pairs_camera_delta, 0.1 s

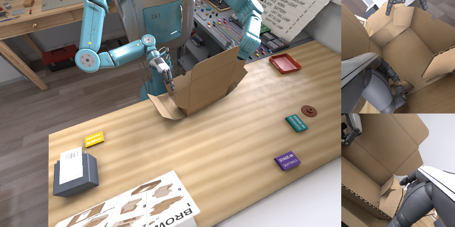R -10 -133 756, 25 86 44, 33 35 -87, 89, tips 14 -30 115, 15 105 124, 6 43 74. L 236 -137 784, 8 44 90, 75 -62 23, 0, tips 18 -36 106, 20 -50 106, 7 -46 60. Base. Camera 1369, -4 -54 -84

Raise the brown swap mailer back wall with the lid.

R: position x=+1 y=+1 z=+0 rotation rx=+0.1 ry=+0.0 rz=+0.0 grip=-1 thumb thumb_x=+0 thumb_y=-2 thumb_z=-1 index index_x=+0 index_y=+0 index_z=+0 middle middle_x=+0 middle_y=+0 middle_z=+0 | L: position x=+2 y=+3 z=+12 rotation rx=+1.4 ry=-0.2 rz=-0.2 grip=+1 thumb thumb_x=+3 thumb_y=-21 thumb_z=-13 index index_x=+4 index_y=+17 index_z=-12 middle middle_x=+0 middle_y=+1 middle_z=+3 | base forward=+0 left=+0 turn_left=+0.0
